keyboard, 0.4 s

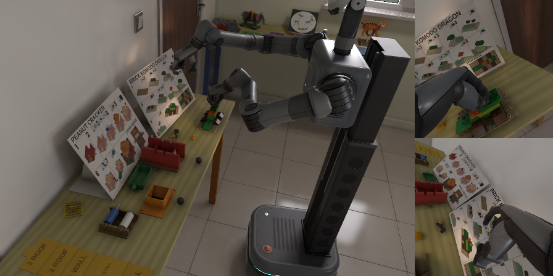R -61 722 1480, 0 100 0, -95 0 -30, 28, tips 18 15 108, 27 77 109, 6 44 75, -13 40 67. L 104 894 1523, 2 99 14, 95 2 -31, 0, tips 16 -43 122, 24 -52 125, 6 -50 123, -13 -40 63. Camera 977, 4 59 81, 100 -7 0

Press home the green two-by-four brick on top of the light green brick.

R> d4 r1 s3 L> f6 w1 k6 j2 thumb 2 -13 -7 index 0 7 -3 middle 0 6 -4 ring 0 0 -4
